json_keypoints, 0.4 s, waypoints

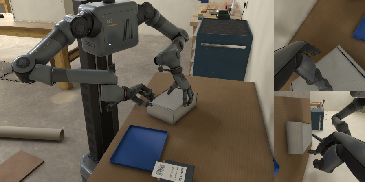R 413 -82 170, 61 56 -56, -53 81 23, 23, tips 17 30 122, 26 69 124, 6 70 124, -13 40 66. L 424 120 111, -22 -1 -98, -97 -5 22, 96, tips 17 12 122, 29 -101 125, 6 -107 125, -18 -107 121. Base. Camera 1067 -804 741, -63 62 -47, 70 71 -2
{"right": {"points": [339.4, -148.7, 237.3, 424.3, -99.1, 165.2, 401.6, -64.5, 174.9], "thumb": [17.2, 30.3, 122.1], "index": [25.6, 69.1, 123.9], "middle": [5.6, 69.5, 123.7], "ring": [-13.1, 40.3, 65.7]}, "left": {"points": [451.0, 120.6, 227.8, 368.0, 117.1, 123.6, 481.0, 122.6, 98.0], "thumb": [16.9, 11.6, 122.3], "index": [28.6, -101.5, 124.8], "middle": [5.6, -107.1, 124.6], "ring": [-18.0, -107.1, 121.1]}, "base": [0.0, 0.0, 0.000]}

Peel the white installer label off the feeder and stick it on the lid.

{"right": {"points": [392.5, -195.9, 253.1, 465.9, -163.3, 161.7, 459.6, -127.2, 178.4], "thumb": [17.3, 29.1, 123.0], "index": [25.1, 66.3, 124.2], "middle": [5.6, 66.7, 123.9], "ring": [-13.1, 40.2, 65.7]}, "left": {"points": [470.2, 131.7, 261.7, 371.9, 145.5, 172.7, 476.9, 122.4, 128.9], "thumb": [16.8, 12.4, 121.4], "index": [29.3, -106.0, 124.1], "middle": [5.6, -106.3, 124.7], "ring": [-18.3, -106.5, 121.0]}, "base": [0.1, 0.0, 0.000]}
